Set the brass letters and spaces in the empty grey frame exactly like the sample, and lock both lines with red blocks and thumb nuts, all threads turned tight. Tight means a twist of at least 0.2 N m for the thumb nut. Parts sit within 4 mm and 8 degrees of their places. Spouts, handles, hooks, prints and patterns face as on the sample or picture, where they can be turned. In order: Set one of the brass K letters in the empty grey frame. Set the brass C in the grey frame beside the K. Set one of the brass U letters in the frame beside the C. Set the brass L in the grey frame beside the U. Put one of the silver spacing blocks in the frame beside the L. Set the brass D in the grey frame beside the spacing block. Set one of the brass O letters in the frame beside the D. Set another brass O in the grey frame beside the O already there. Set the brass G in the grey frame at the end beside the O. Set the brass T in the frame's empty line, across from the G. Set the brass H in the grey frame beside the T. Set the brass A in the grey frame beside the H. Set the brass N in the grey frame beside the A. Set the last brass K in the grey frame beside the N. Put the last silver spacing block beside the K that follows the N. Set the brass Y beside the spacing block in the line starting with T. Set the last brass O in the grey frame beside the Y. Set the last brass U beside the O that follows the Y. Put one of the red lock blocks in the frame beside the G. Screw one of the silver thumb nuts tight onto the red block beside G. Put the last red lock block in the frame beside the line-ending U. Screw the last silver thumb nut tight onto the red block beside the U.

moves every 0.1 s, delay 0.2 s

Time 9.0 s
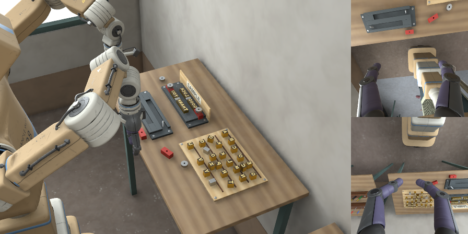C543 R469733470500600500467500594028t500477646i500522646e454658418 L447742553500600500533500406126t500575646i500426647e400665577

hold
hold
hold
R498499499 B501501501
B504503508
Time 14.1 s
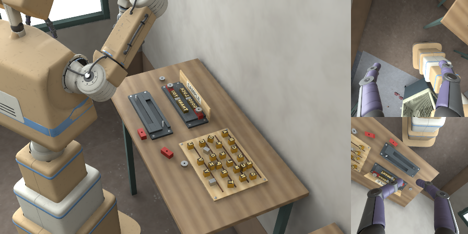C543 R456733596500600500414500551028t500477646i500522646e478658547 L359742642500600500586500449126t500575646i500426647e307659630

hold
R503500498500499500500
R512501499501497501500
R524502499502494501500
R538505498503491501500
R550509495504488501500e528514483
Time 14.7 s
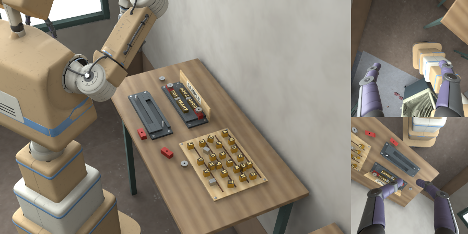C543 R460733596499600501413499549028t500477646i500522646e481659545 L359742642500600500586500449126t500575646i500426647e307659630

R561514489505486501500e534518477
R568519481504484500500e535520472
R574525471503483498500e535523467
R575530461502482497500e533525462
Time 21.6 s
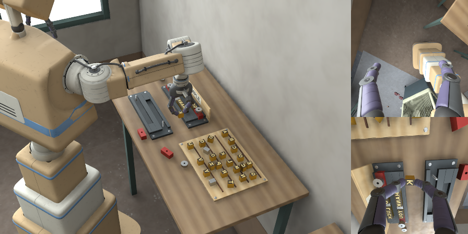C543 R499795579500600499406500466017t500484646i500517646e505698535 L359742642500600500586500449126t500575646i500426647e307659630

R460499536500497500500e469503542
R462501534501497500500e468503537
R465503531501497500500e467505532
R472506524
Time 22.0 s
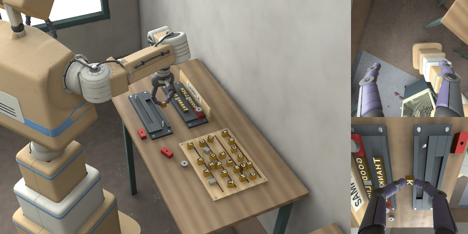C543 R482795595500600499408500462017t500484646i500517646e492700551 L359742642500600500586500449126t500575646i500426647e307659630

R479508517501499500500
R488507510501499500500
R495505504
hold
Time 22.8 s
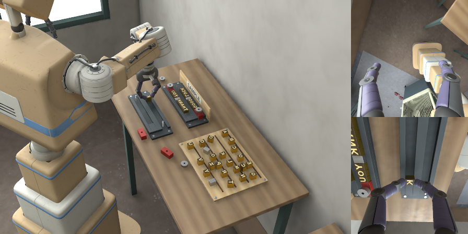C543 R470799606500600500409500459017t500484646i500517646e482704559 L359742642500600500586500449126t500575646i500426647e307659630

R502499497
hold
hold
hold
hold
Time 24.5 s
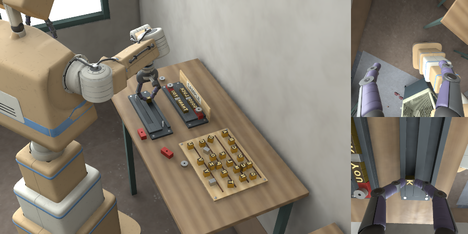C543 R469802606500600500409500458017t500484646i500517646e480705560 L359742642500600500586500449126t500575646i500426647e307659630

R500501500
R499503501
R499503500
R499501499
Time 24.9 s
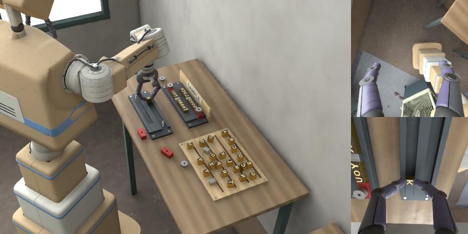C543 R469803607500600500409500459017t500484646i500517646e479706561 L359742642500600500586500449126t500575646i500426647e307659630

R500500498
hold
hold
Rt500509496i500486495
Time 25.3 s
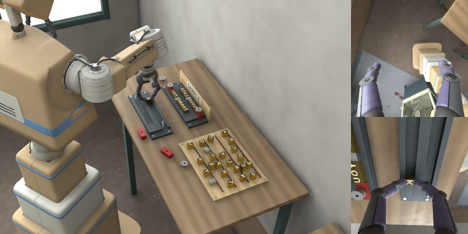C543 R469803607500600500409500459018t500483646i500518646e479707561 L359742642500600500586500449126t500575646i500426647e307659630

Rt500503499i500495499
Rt500499500i500501500
Rt500497500i500503500
Rt500497500i500503500
hold
Rt500498500i500501500
Rt500498500i500501500
hold
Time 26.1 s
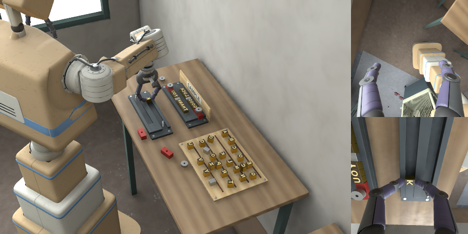C543 R469804607500600500409500459026t500479646i500521646e479707561 L359742642500600500586500449126t500575646i500426647e307659630

R500498498
R500496498
R504490495
R509485491t500499500
R518484482i500501500
R528486474
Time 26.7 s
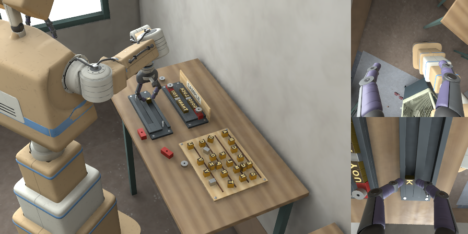C543 R470801606500600500409500458027t500478646i500521646e482704559 L359742642500600500586500449126t500575646i500426647e307659630

R536488468500501501500
R540493464
R542496462
R542498462
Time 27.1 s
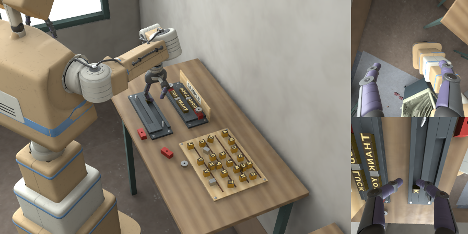C543 R483796596500600500409500459028t500477646i500522646e496700547 L359742642500600500586500449126t500575646i500426647e307659630

R542498462499501500500e521494468
R541499463e517494470
R541499464
R541498463
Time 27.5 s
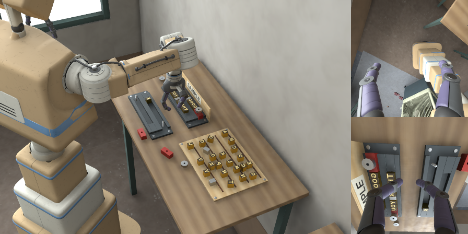C543 R502796580500600500408500460028t500477646i500522646e507698532 L359742642500600500586500449126t500575646i500426647e307659630

R541498463500501499500
R541499463
R541499464
R541498464
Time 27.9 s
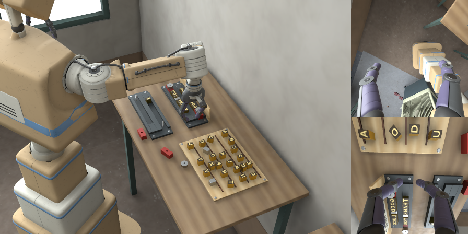C543 R520796565500600500408500461028t500477646i500522646e512697517 L359742642500600500586500449126t500575646i500426647e307659630

R540498464500501500500
R541499464
R538501466
R534502469e500512498
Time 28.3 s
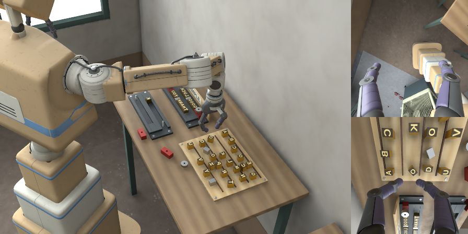C543 R538796550499600500408499462028t500477646i500522646e514698509 L359742642500600500586500449126t500575646i500426647e307659630

R528504475
R520505481
R512505488
R505504494
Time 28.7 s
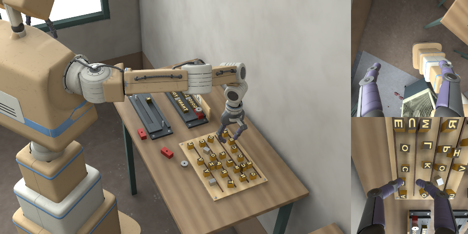C543 R553798538499600500408499462028t500477646i500522646e514702509 L359742642500600500586500449126t500575646i500426647e307658630

R501502498500501499500
hold
hold
hold
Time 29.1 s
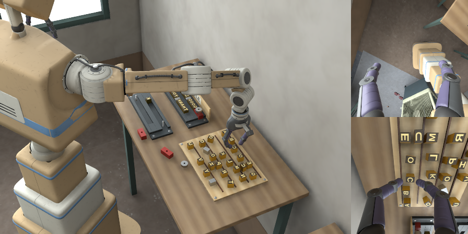C543 R556800536500600500407500462028t500477646i500522646e514704509 L359742642500600500586500449126t500575646i500426647e307658630

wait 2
R496498500
hold
R497497500
hold
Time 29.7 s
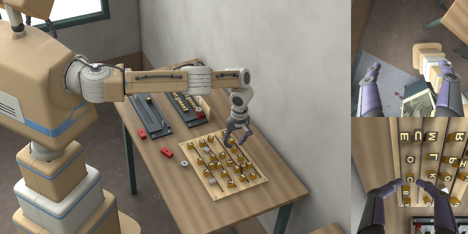C543 R555800536500600500407500463028t500477646i500522646e514704509 L359742642500600500586500449126t500575646i500426647e307658630

hold
R498504500
R498510500
R498510500
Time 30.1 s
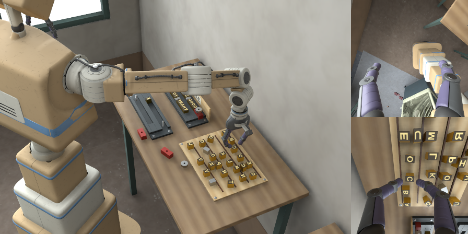C543 R555800536500600500407500462028t500477646i500522646e514704509 L359742642500600500586500449126t500575646i500426647e307658630

R498506500
R498502499
hold
hold
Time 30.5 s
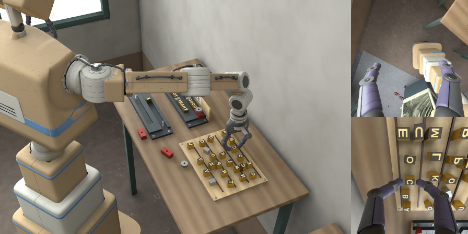C543 R555804536500600500407500462028t500477646i500522646e513707511 L359742642500600500586500449126t500575646i500426647e307658630

Rt500505500i500496500
hold
Rt500505500i500496500
Rt500501500i500499500
Rt500505498i500492497
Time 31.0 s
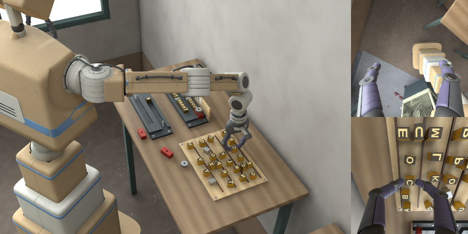C543 R555804536500600500407500462021t500482646i500519646e513707510 L359742642500600500586500449126t500575646i500426647e307658630

Rt500511496i500484494
R498496500t500514495i500480492
R498488500t500513495
R496480501t500513495
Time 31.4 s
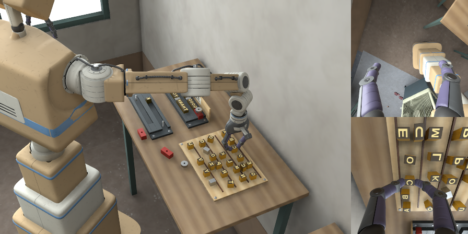C543 R555804536500600500407500462017t500484645i500517646e513707510 L359742642500600500586500449126t500575646i500426647e307658630

R487479508
R476481517
R465487526
R458492532500499500500
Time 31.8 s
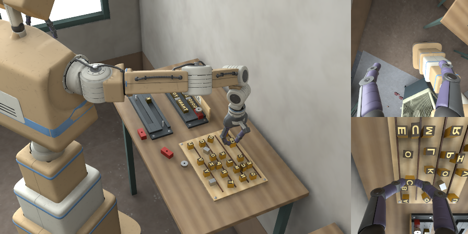C543 R550797540500600500407500462017t500484645i500517646e514701507 L359742642500600500586500449126t500575646i500426647e307658630

R455496535
R455497535
R456498534
R456498534500499501500e495500528
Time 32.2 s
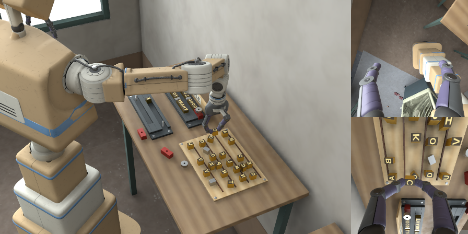C543 R532795554501600500408501462017t500484645i500517646e514700509 L359742642500600500586500449126t500575646i500426647e307658630

R456499533e493500530
R456498534e491501532
R456498534e489503536
R456498535500499500500e485502538
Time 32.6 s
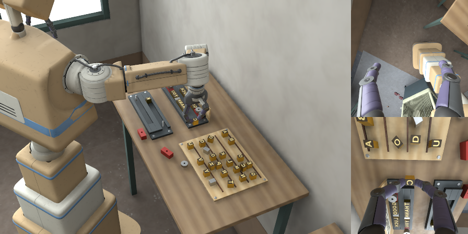C543 R514795568500600500408500461017t500484645i500517646e511700521 L359742642500600500586500449126t500575646i500426647e307659630

R457499533
R456499533
R457499534501499501500 L499499499
R457499534
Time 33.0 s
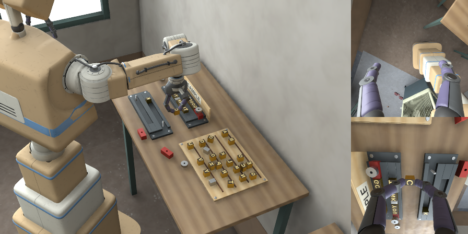C543 R495795583501600499408500460017t500484645i500517646e504701537 L359742642500600500586500449126t500575646i500426647e307659630

R460501531
R463503528
R471505522
R477507517
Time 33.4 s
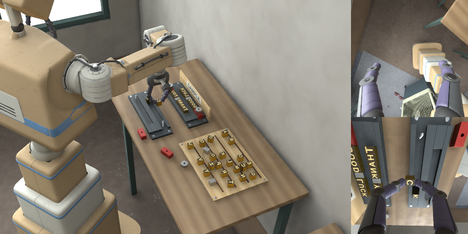C543 R478796597500600500409500459017t500484645i500517646e492704551 L359742642500600500586500449126t500575646i500426647e307658630

R487506509
R494505503
R498502500
hold
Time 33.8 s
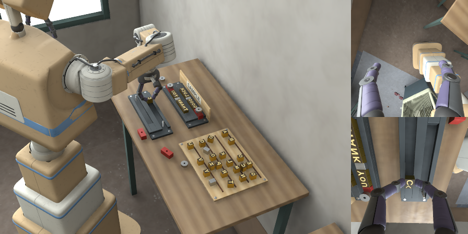C543 R471800602500600500409500459017t500484645i500517646e486707556 L359742642500600500586500449126t500575646i500426647e307658630

hold
R500499499500499500500
hold
R500498498
hold
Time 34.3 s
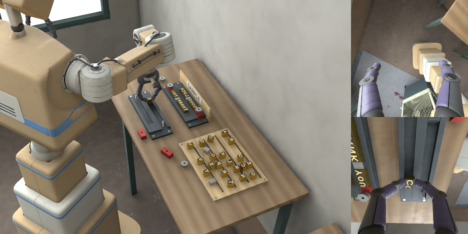C543 R470800602500600500409500459017t500484645i500517646e485707556 L359742642500600500586500449126t500575646i500426647e307659630

hold
hold
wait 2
R502499498
R502500497
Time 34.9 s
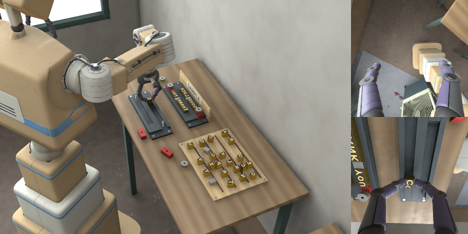C543 R471800602500600500409500458017t500484645i500517646e486707556 L359742642500600500586500449126t500575646i500426647e307659630

hold
hold
hold
R500499500
R500501501
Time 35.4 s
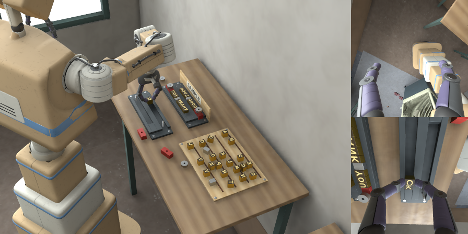C543 R471800602500600500409500458017t500484645i500517646e486707556 L359742642500600500586500449126t500575646i500426647e307659630

R500503501
R499503500
R499502499
R500500498
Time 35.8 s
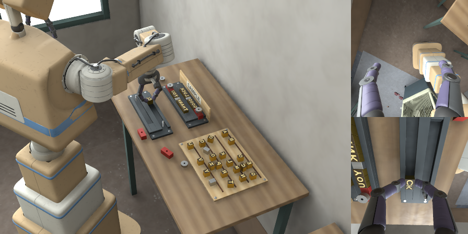C543 R471802603500600500409500459016t500484645i500517646e485708557 L359742642500600500586500449126t500575646i500426647e307659630

hold
hold
R499501499
R499503500
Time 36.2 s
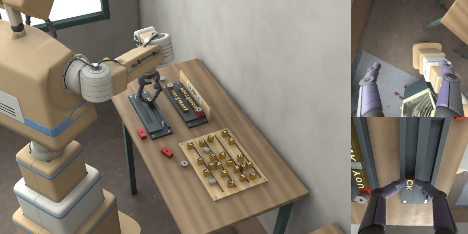C543 R471802603500600500409500458016t500484645i500517646e485708557 L359742642500600500586500449126t500575646i500426647e307659630

R499503500
R499501499
hold
R500499498
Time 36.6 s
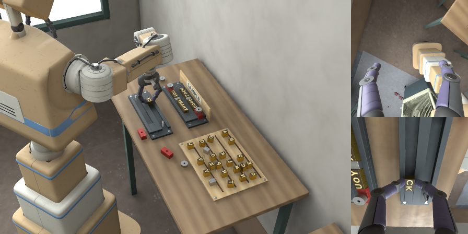C543 R471804603500600500409500458016t500484645i500517646e484709557 L359742642500600500586500449126t500575646i500426647e307659630

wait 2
Rt500507497i500490497
Rt500501500i500499500
Rt500498500i500502500
Rt500496500i500503500
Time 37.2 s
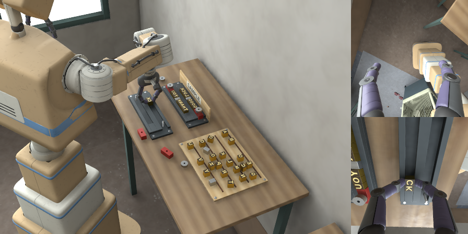C543 R471804603500600500409500458017t500484645i500517646e484709557 L359742642500600500586500449126t500575646i500426647e307659630

Rt500497500
hold
R500499499
hold
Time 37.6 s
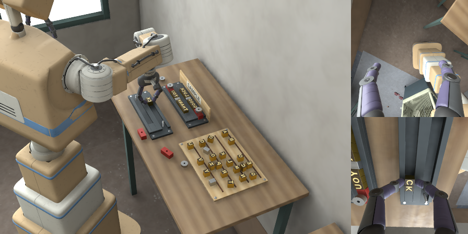C543 R471804603500600500409500458023t500480645i500520646e484709557 L359742642500600500586500449126t500575646i500426647e307659630

hold
R500498498t500499500
R501494497
R502487495t500498500
R507482488i500501500
R513480478e521484485
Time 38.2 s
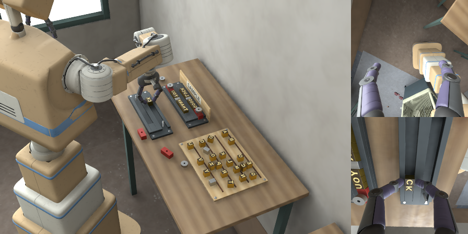C543 R471802603500600500409500459024t500480646i500520646e485708556 L359742642500600500586500449126t500575646i500426647e307659630

R519482469e526479479
R523488461500501500500e529483472
R525494458
R527497457
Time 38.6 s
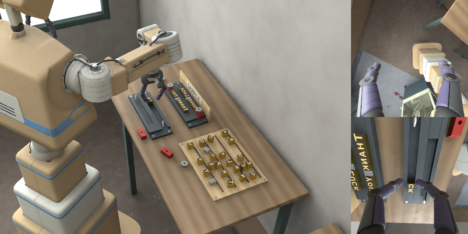C543 R477795594500600501409500459027t500478646i500521646e497700547 L359742642500600500586500449126t500575646i500426647e307658630

R527499457
R527499457
R526499457i500501500
R526499458
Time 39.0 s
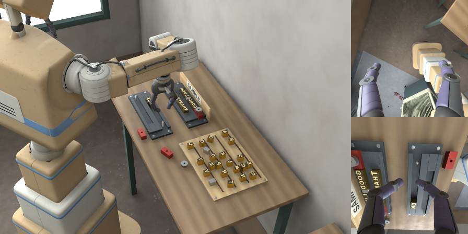C543 R489794576500600501409501459027t500478646i500521646e508699529 L359742642500600500586500449126t500575646i500426647e307658630

R526499459
R527499458
R526500459
R523503462
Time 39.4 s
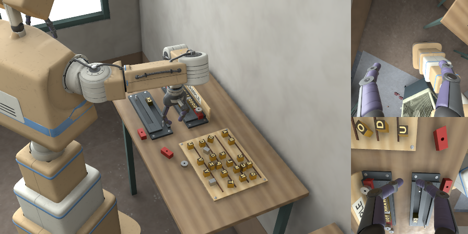C543 R501794558500600501409500459027t500478646i500522646e514699510 L359742642500600500586500449126t500575646i500426647e307658630

R520506467
R515509475
R509509484
R504507492
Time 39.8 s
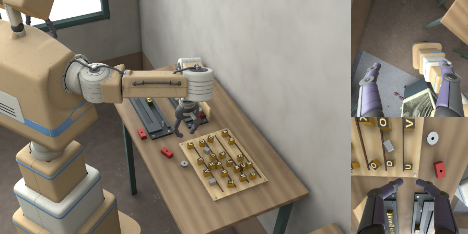C543 R511797543500600500409500459028t500478646i500522646e515700496 L359742642500600500586500449126t500575646i500426647e307658630

R500503497
R499500499
hold
hold
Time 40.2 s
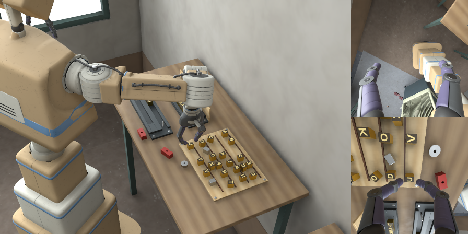C543 R513800540500600500409500459028t500478646i500522646e515701494 L359742642500600500586500449126t500575646i500426647e308658630

hold
hold
R498498501
R498498502
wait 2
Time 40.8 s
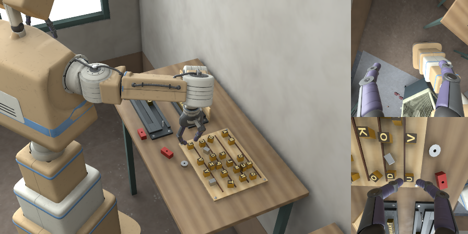C543 R513800540500600500409500459028t500478646i500522646e515701495 L359742642500600500586500449126t500575646i500426647e308658630

hold
R499505499
R499510499
R499509499500499500500
R499506499
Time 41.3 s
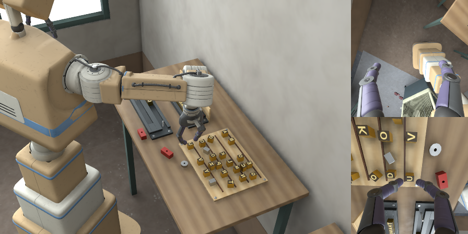C543 R513801541500600500409500459028t500478646i500522646e515702496 L359742642500600500586500449126t500575646i500426647e308658630

hold
hold
hold
Rt500504500i500496500
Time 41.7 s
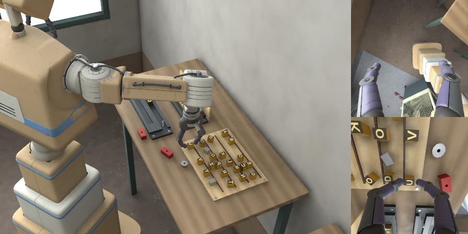C543 R513804540500600500409500458028t500478646i500522646e515703496 L359742642500600500586500449126t500575646i500426647e308658630

R499499500
Rt500504500i500496500
Rt500499500i500499500
Rt500503499i500494498
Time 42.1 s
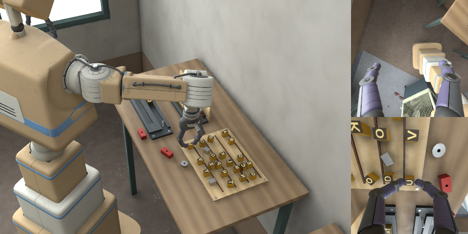C543 R513804540500600500409500458019t500482645i500517646e515703496 L359742642500600500586500449126t500575646i500426647e308658630

Rt500509497i500486495
Rt500514495i500480492
Ri500482493
R498494501t500513495i500481493
R496486503
R491482511
R484482523i500481492
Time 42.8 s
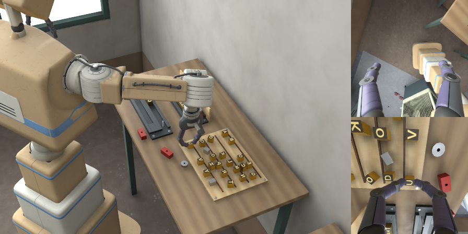C543 R513802541500600500409500458017t500483645i500516646e515702496 L359742642500600500586500449126t500575646i500426647e308658630

R477487533
R473492539
R470496542e493499551
R469498543
